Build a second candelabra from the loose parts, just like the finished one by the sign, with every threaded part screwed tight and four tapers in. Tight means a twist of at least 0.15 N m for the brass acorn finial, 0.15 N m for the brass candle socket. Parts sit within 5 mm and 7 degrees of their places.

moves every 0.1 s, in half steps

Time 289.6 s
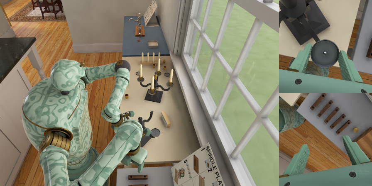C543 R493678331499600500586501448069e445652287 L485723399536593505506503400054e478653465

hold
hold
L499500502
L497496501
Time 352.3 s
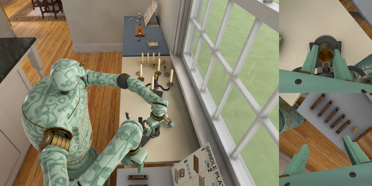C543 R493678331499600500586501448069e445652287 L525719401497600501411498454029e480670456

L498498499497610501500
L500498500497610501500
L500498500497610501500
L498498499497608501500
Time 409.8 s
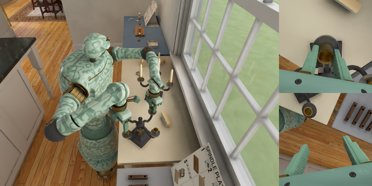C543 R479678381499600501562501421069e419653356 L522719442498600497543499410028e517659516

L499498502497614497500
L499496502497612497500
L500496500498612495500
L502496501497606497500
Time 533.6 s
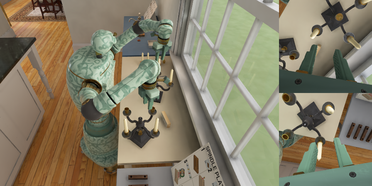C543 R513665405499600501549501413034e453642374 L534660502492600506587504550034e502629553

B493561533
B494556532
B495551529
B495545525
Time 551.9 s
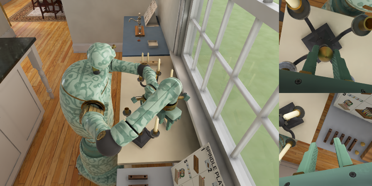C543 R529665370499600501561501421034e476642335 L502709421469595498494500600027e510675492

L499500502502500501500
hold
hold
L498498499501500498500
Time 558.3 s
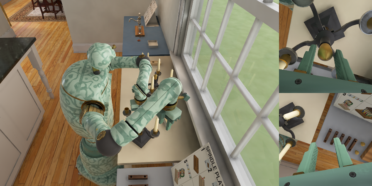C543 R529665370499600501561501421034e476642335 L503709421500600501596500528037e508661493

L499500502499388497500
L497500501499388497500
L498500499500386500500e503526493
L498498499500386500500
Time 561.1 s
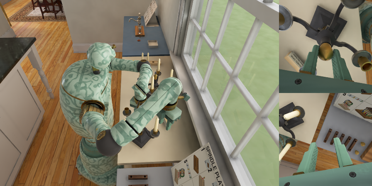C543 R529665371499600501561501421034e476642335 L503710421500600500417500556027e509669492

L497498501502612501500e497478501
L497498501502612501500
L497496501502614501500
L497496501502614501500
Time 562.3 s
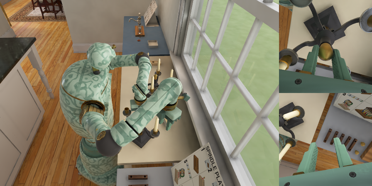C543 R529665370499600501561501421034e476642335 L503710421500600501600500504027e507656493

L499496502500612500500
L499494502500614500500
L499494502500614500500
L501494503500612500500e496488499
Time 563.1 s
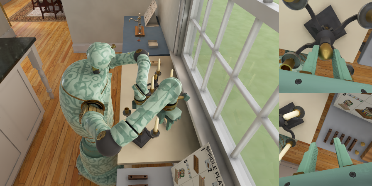C543 R529665370499600501561501421034e476642335 L503710421500600501493501400027e505651493

L502494501500612500500
L502494501500614500500
L502494501501590498500
L502494501501544498500
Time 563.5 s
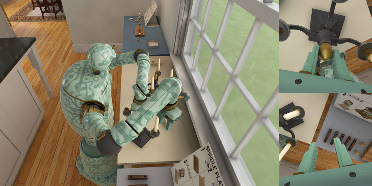C543 R529665371499600501561501421034e476642336 L503710421500600501430501428027e505650493

hold
hold
L500500500500500500500
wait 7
L500500500500500500510
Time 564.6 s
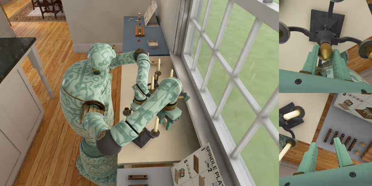C543 R529665371499600501561501421034e476642336 L503710421500600501429501430027e505650493

hold
hold
L498496499500470500500
L498494499501424498500
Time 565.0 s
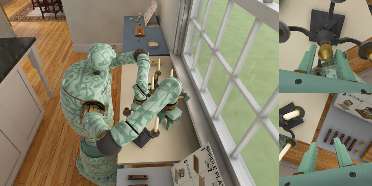C543 R529665370499600501561501421034e476642336 L503710421500600501435501424037e505650493

L500494500501396498500
L500498500498388499500
L499500502498386499500
L499500502500386500500
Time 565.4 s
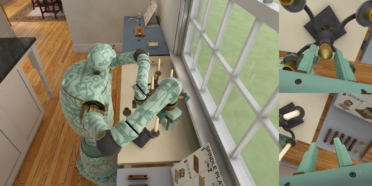C543 R529665371499600501561501421034e476642336 L503710421501600501509501400037e505650493

L497498501500388500500e504510500
L498498499498388499500
L500498500499386497500
L499500502501386498500e504512500
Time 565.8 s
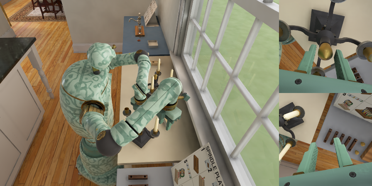C543 R529665371499600501561501421034e476642335 L503709421501600501580500440037e506652493

L497500501500386500500
L498500499498388499500
L500500500498386499500
L500498500500386500500
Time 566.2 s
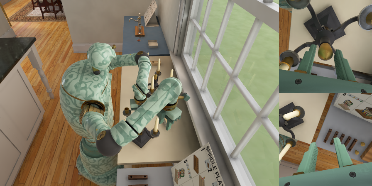C543 R529665370499600501561501421034e476642335 L503709421501600500598499519037e507655493

L499498502500386500500e506520496
L498500499501386498500
L499500502501388498500
L497500501500388500500
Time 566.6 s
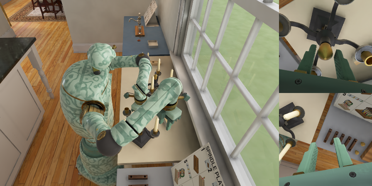C543 R529665370499600501561501421034e476642336 L503709421501600501551499586037e508659493

L497500501498386499500
L500500500501386498500
L500500500501388498500e504524495
L498500499500388500500
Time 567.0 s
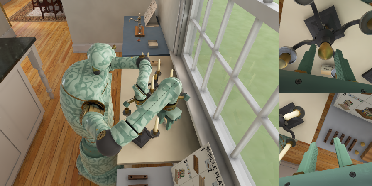C543 R529665370499600501561501421034e476642336 L503709421501600501471499596037e509663493

L497500501500386500500
L499500502501386498500
L500498500501388498500
L498500499500388500500
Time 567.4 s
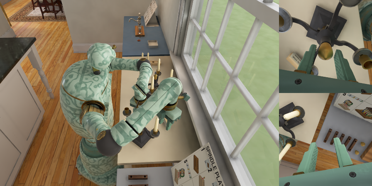C543 R529665371499600501561501421034e476642336 L503709421501600501409500542037e509667492

L497500501498386499500
L497500501499386497500e502532494
L499500502500416500500
L498500499500462500500
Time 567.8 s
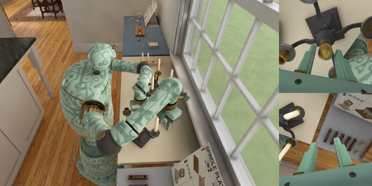C543 R529665371499600501561501421034e476642336 L503709421500600501405501468037e510673491

hold
L497498501500500500463
L499498502
hold
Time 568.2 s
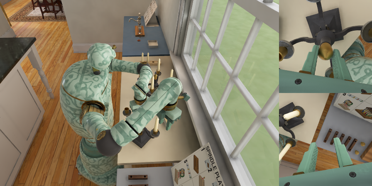C543 R529665370499600501561501421034e476642336 L503709421501600501407501464028e510673491

L500500500
hold
L500500500500530500500
L500500500500574500500
L500500500500604500500
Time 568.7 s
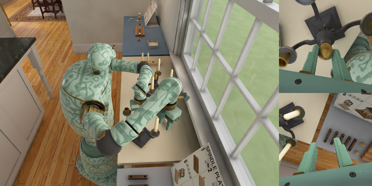C543 R529665371499600501561501421034e476642336 L503709421501600500401501488027e510671491

L500498500502612501500
L500498500502614501500
L500498500502614501500
L498498499500614500500e497480503
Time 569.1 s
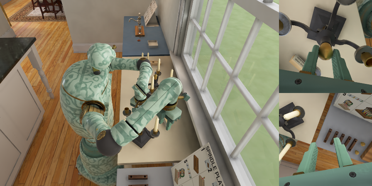C543 R529665371499600501561501421034e476642336 L503709421500600501425500566027e509665492

L498498499500612500500
L497498501500612500500
L497498501500614500500
L497498501502614501500
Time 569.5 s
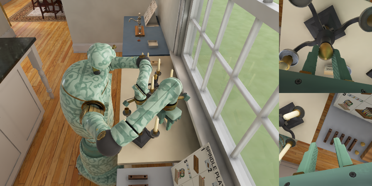C543 R529665370499600501561501421034e476642335 L503710421501600500498500600027e508661493

L497498501502614501500e496484500
L497496501502612501500
L497496501502612501500
L497496501500614500500
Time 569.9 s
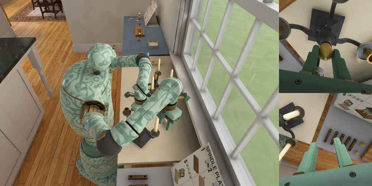C543 R529665370499600501561501421034e476642336 L503710421500600501573499568027e507657493

L499496502500614500500
L499496502500614500500
L499496502500612500500
L499496502500612500500e497492501
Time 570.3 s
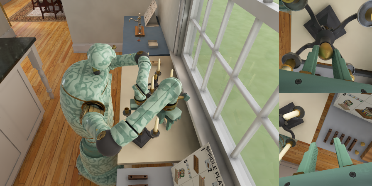C543 R529665370499600501561501421034e476642336 L503710421500600500600500491027e506654493

L499496502502614501500
L499496502502614501500
L501496503500614500500
L501496503500612500500
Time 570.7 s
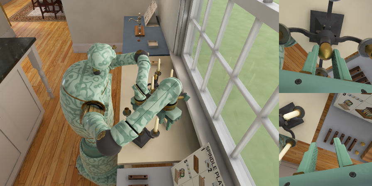C543 R529665370499600501561501421034e476642336 L503710421500600501560500420027e505652493

L501496503500614500500
L501496503500614500500
L502496501501614498500
L502496501501614498500
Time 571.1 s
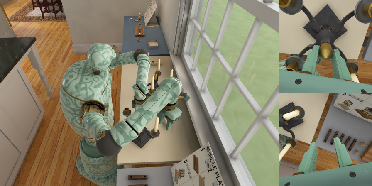C543 R529665370499600501561501421034e476642336 L503710421500600500481500402027e505650493

L502494501501612498500e498496499
L502494501500584500500
L500494500500540500500
hold
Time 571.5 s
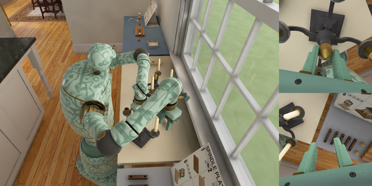C543 R529665370499600501561501421034e476642336 L503710421500600501429500429027e504649493

L500494500501500498500
L500494500501498498510
hold
hold
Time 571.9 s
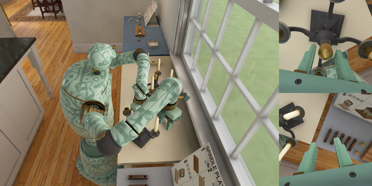C543 R529665370499600501561501421034e476642336 L503709421500600501429501429037e504649493

hold
hold
L500500500500472500500
L500500500500430500500
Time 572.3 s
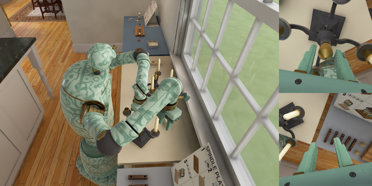C543 R529665370499600501561501421034e476642336 L503709421501600501441501420037e504649493

L499500502500400500500
L497500501498392499500
L498500499498392499500
L500500500500392500500
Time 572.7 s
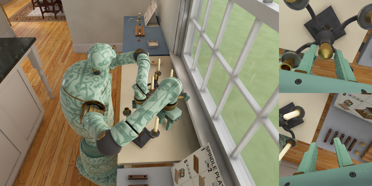C543 R529665371499600501561501421034e476642336 L503709421500600501515501401037e505650493

L500500500500390500500e504510500
L498498499500390500500
L497498501499390497500
L497500501499392497500e506516500
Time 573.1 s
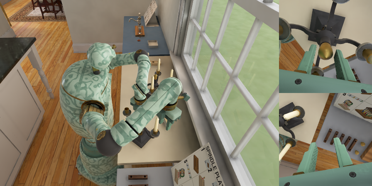C543 R529665370499600501561501421034e476642335 L503709421501600501582500443037e505652493

L499500502500392500500
L500500500500392500500
L500498500500390500500
L497498501498390499500
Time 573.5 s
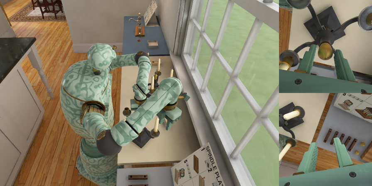C543 R529665370499600501561501421034e476642336 L503709421500600501598500520037e506655493

L499500502499392497500
L500500500501392498500
L498500499500390500500e505520498
L498500499500392500500
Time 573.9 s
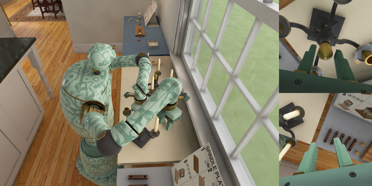C543 R529665370499600501561501421034e476642336 L503709421500600501554499584037e507657493

L499500502500392500500
L499500502501392498500
L500498500501390498500
L498498499498390499500e505522498
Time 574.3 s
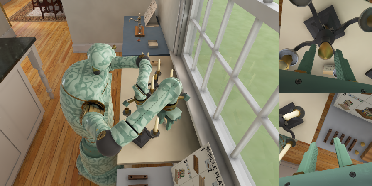C543 R529665370499600501561501421034e476642336 L503709421500600501476499597037e508660493

L497500501498390499500
L499502502500392500500
L498500499500392500500
L498500499501392498500e502524494
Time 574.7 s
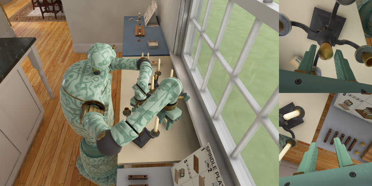C543 R529665370499600501561501421034e476642336 L503709421500600500414500550037e509665492

L497498501501420498500
L499500502500462500500
hold
L498498499500500500463
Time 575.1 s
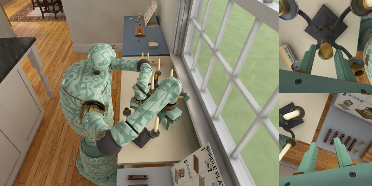C543 R529665371499600501561501421034e476642336 L503709421501600501403500525035e509668492

L498498499
hold
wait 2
L498498499500528500500
L498498499500568500500
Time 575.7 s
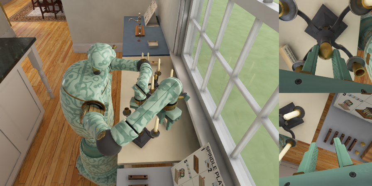C543 R529665371499600501561501421034e476642336 L503709421501600501406500533027e509667492

L498498499500594500500
L498498499502604501500
L498498499502606501500
L497498501502604501500
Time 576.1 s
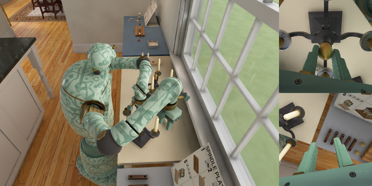C543 R529665371499600501561501421034e476642336 L503710421501600501452500588027e509662493

L497498501502604501500e497488501
L497498501502604501500
L497498501502604501500
L497498501502604501500
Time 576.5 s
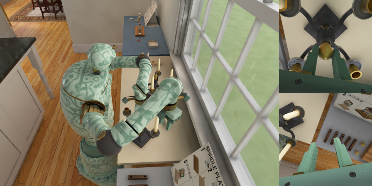C543 R529665370499600501561501421034e476642336 L503710421501600500527499596027e508659493

L497496501502604501500
L497496501502604501500
L497496501502604501500
L499496502502604501500
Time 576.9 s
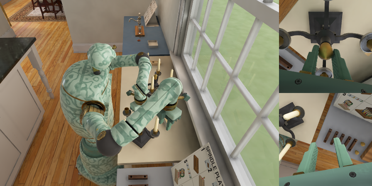C543 R529665370499600501561501421034e476642336 L503710421501600500586499551027e507656493

L499496504502592501500
L499496504500570500500
L499496502500556500500
L499496502500554500500e500500500
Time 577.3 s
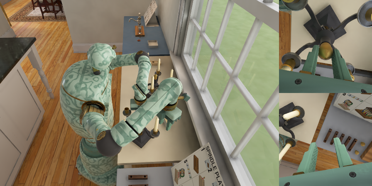C543 R529665370499600501561501421034e476642336 L503710421500600500600500497027e506653493

L499496502500554500500
L499496502500552500500
L499496502500552500500
L501496503500552500500
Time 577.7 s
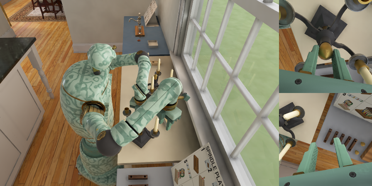C543 R529665370499600501561501421034e476642336 L503710421500600500591500459027e506653493

L501496503501544498500
L501496503501530498500
L500500500500488500500
hold
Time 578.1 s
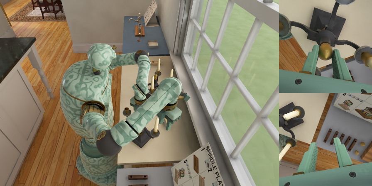C543 R529665371499600501561501421034e476642336 L503710421500600500583500445027e506652493

hold
hold
hold
L498500499500498500517
hold
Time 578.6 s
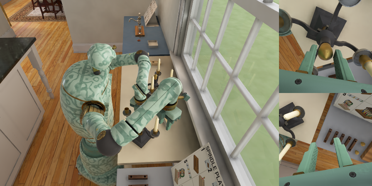C543 R529665371499600501561501421034e476642336 L503710421500600500586500448045e506653493

hold
L499498502
L499494502
L499484502
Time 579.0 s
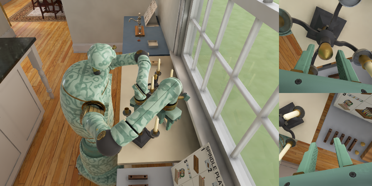C543 R529665371499600501561501421034e476642336 L503709421500600500586500449044e506652493

L498468499
L498448499
L499430504
L504416512
